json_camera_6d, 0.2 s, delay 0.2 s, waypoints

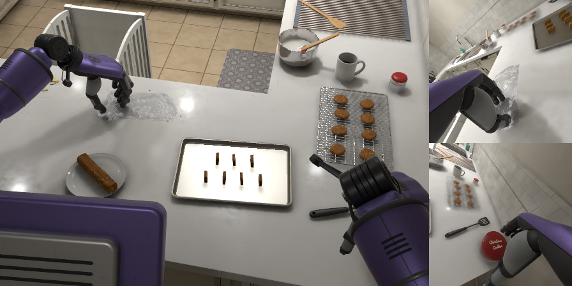R 402 208 1231, 0 69 72, 83 -40 38, 168, tips 26 -18 216, 37 182 218, 7 183 219, -22 184 213, -49 181 180. L -385 -145 1865, 1 69 73, -87 36 -33, 50, tips 26 -44 218, 36 -120 219, 7 -120 219, -22 -121 213, -48 -125 191. Camera 1282, 0 -69 -72
{"right": {"position": [0.402, 0.208, 1.231], "rotation": [-0.552, -0.603, 0.576, 0.834, -0.397, 0.383], "gripper": 0.168, "thumb": [0.026, -0.018, 0.216], "index": [0.037, 0.182, 0.218], "middle": [0.007, 0.183, 0.219], "ring": [-0.022, 0.184, 0.213], "little": [-0.049, 0.181, 0.180]}, "left": {"position": [-0.385, -0.145, 1.865], "rotation": [0.492, 0.633, -0.598, -0.871, 0.361, -0.334], "gripper": 0.050, "thumb": [0.026, -0.044, 0.218], "index": [0.036, -0.120, 0.219], "middle": [0.007, -0.120, 0.219], "ring": [-0.022, -0.121, 0.213], "little": [-0.048, -0.125, 0.191]}}

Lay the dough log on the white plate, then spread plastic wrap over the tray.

{"right": {"position": [0.402, 0.207, 1.231], "rotation": [-0.552, -0.603, 0.576, 0.834, -0.399, 0.382], "gripper": 0.168, "thumb": [0.026, -0.018, 0.216], "index": [0.037, 0.182, 0.218], "middle": [0.007, 0.183, 0.219], "ring": [-0.022, 0.184, 0.213], "little": [-0.049, 0.181, 0.180]}, "left": {"position": [-0.385, -0.142, 1.868], "rotation": [0.500, 0.629, -0.596, -0.866, 0.366, -0.340], "gripper": 0.049, "thumb": [0.027, -0.044, 0.218], "index": [0.037, -0.119, 0.219], "middle": [0.007, -0.120, 0.219], "ring": [-0.022, -0.121, 0.213], "little": [-0.048, -0.125, 0.191]}}
